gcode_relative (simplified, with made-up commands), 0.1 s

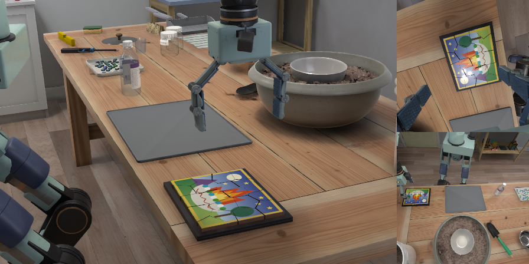R 529 -250 155, 1 0 -100, -98 -21 -1, 138. Base. Camera 359 -1178 510, 9 93 -37, 99 -11 -3

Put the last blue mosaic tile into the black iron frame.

G4 P0
